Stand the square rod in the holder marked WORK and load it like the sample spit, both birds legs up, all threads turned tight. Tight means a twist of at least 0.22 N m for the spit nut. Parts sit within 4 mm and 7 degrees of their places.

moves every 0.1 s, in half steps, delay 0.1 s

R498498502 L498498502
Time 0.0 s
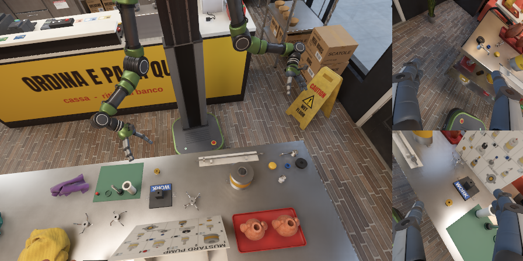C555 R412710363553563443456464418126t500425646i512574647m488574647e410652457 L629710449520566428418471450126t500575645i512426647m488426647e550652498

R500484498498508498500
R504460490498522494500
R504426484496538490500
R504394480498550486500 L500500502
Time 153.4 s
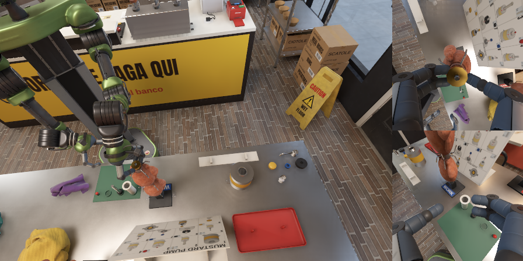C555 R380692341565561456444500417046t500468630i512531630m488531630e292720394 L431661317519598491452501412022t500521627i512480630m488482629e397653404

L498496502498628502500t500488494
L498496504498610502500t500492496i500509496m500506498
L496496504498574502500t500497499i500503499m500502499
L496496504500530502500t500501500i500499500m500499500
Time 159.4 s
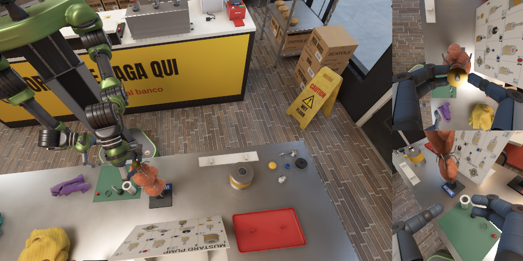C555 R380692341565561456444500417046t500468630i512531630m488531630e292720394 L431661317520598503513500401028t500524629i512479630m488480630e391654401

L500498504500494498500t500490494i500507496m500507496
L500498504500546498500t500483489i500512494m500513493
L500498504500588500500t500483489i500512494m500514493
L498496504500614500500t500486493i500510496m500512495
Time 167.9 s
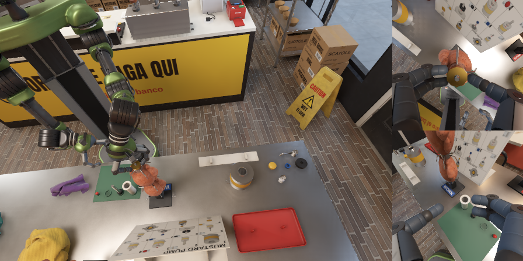C555 R380692341565561456444500417046t500468630i512531630m488531630e292720394 L431661317515598487435500424029t500524628i512477630m488478630e399651404

Lt500501500i500500501m500500501
Lt500494495i500504497m500505497
Lt500485490i500510494m500511494
Lt500482489i500513493m500513493
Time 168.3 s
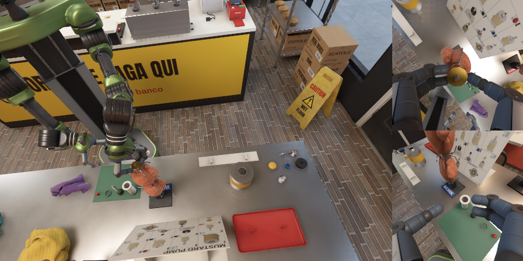C555 R380692341565561456444500417046t500468630i512531630m488531630e293720394 L431661317517598488443500418025t500522628i512479630m488479630e399652404

L498496504500514500500t500487493i500510496m500510496
L498496504500528500500t500487493i500511495m500511496
L498496504500540500500
L498496504500544500500t500485491i500513494m500513495
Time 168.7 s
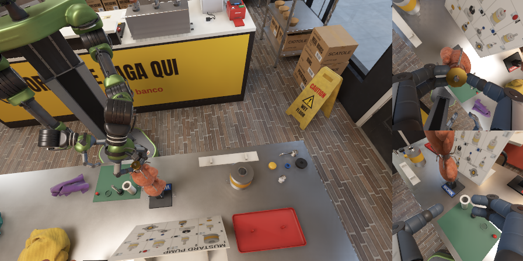C555 R380692341565561456444500417046t500468630i512531630m488531630e292720394 L431662317516598487435500424023t500520627i512479630m488480629e400651404

L498496504498544500500t500483490i500514493m500514494
L498496504498540500500t500482489i500515493m500515493
L498496506498528500500
L498496504500516500500
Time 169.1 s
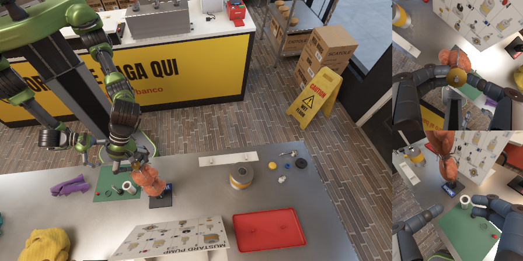C555 R380692341565561456444500417046t500468630i512531630m488531630e292720394 L431662317512598483419500441023t500520627i512480629m488480629e402647404

hold
hold
hold
Lt500485492i500511495m500512495
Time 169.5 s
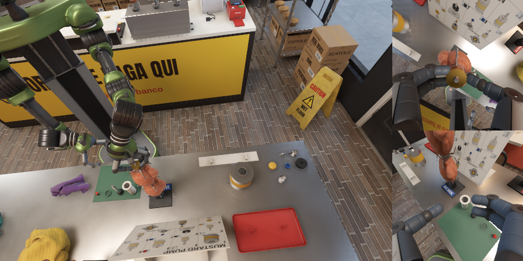C555 R380692341565561456444500417046t500468630i512531630m488531630e292720394 L431662317512598483417500444023t500520628i512481629m488480629e402646404

Lt500494497i500505498m500505498
Lt500501500i500499500m500500501
Lt500502500i500498500m500498500
Lt500503500i500497500m500497500
hold
L498498504t500502499i500498499
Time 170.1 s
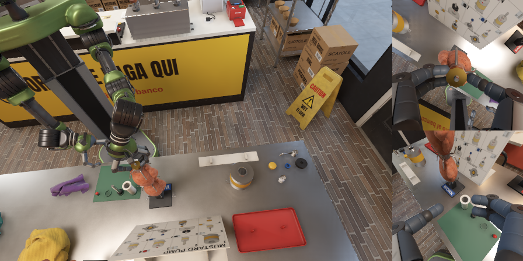C555 R380692341565561456444500417046t500468630i512531630m488531630e292720394 L431661317512598483416500445030t500524628i512477630m488476630e402646404

Lt500501500m500499500
hold
L500500504500488500500i500499500m500499500
L500498504500476500500t500499502i500502502m500502501
L498498502498476500500t500492502i500509502m500504501
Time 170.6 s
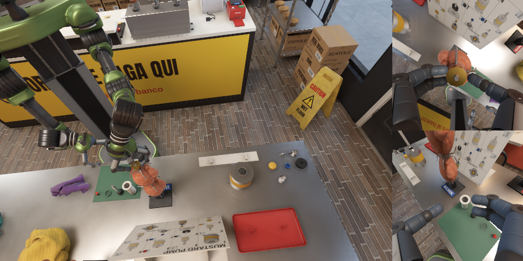C555 R380692341565561456444500417046t500468630i512531630m488531630e292720394 L431661317512598484418500442032t500525628i512476629m488476630e402647404

L498498502t500496501i500504501
Lt500501500i500500499m500505500
Lt500496498i500504498m500502499
Lt500487492i500510495m500508496
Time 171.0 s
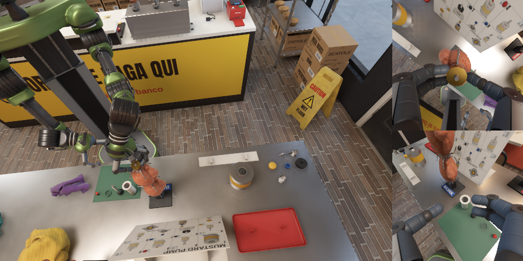C555 R380692341565561456444500417046t500468630i512531630m488531630e292720394 L431661317513598484424500436028t500523630i512478631m488479631e401649404

Lt500482490i500513495m500510495
Lt500484491m500510495
L498496504500502500500i500513495m500511495
L498496504500514500500t500483490i500514494m500513494
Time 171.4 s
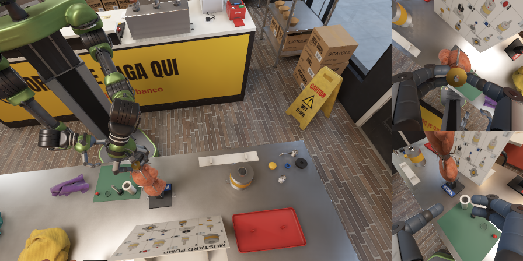C555 R380692341565561456444500417046t500468630i512531630m488531630e292720394 L431662317514598484424500436024t500520629i512480630m488479630e401649404

L498496504500528500500t500481488i500516493m500514493
L498496504500540500500t500480487i500516492m500515493
L498496504500546500500
L498496506500544500500
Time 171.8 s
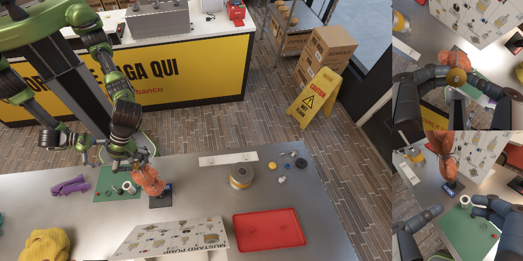C555 R380692341565561456444500417046t500468630i512531630m488531630e292720394 L431662317511598483414500449023t500520628i512480630m488480630e403644404

L498496506500540502500
L498496506500528502500
hold
hold
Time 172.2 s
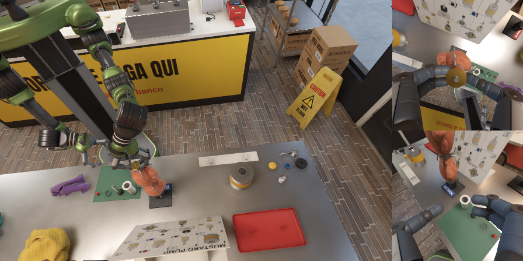C555 R380692341565561456444500417046t500468630i512531630m488531630e292720394 L431662317507598481405500467023t500520628i512480630m488480629e404638404

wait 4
L498494506
hold
hold
Lt500489494i500509496m500509496
Lt500499500i500501500m500501500
Lt500501500i500499500m500499500
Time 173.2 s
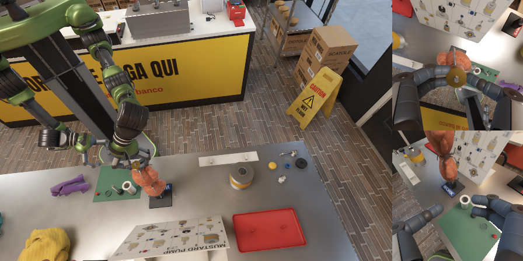C555 R380692341565561456444500417046t500468630i512531630m488531630e292720394 L431661317506598481405500468024t500521629i512480630m488479630e404638404

Lt500502500i500498500m500498500
Lt500503499i500497500m500497500
Lt500503499i500497499m500497499
Li500497499
